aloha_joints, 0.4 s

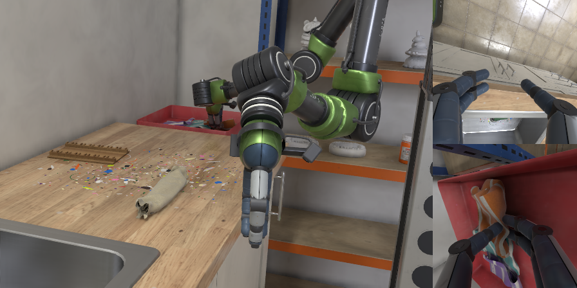R joints 0 22 54 -77 -86 -78, 581 -412 910, -1 -60 -80, -3 80 -60, 0, tips 0 -12 145, 12 5 147, -12 4 147. L joints 67 2 112 -31 -69 -145, 199 691 1031, -6 24 -97, -22 94 25, 48, tips 0 34 145, 12 -32 147, -12 -32 146. Torso joints 757. Base. Camera 76 1323 1330, 27 -92 -27, -95 -29 5
[1.175, 0.032, 1.958, -0.538, -1.197, -2.526, 0.38, 0.000, 0.034, 0.145, 0.012, -0.032, 0.147, -0.012, -0.032, 0.146, 0.004, 0.383, 0.950, -1.345, -1.501, -1.365, 0.00, 0.000, -0.012, 0.145, 0.012, 0.005, 0.147, -0.012, 0.004, 0.147, 0.757, 0.000, 0.000, 0.000]

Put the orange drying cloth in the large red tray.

[1.175, 0.032, 1.958, -0.538, -1.197, -2.526, 0.38, 0.000, 0.034, 0.145, 0.012, -0.032, 0.146, -0.012, -0.033, 0.146, -0.030, 0.403, 0.876, -1.356, -1.525, -1.302, 0.00, 0.000, -0.008, 0.143, 0.012, 0.000, 0.145, -0.012, -0.001, 0.145, 0.757, 0.000, 0.000, 0.000]
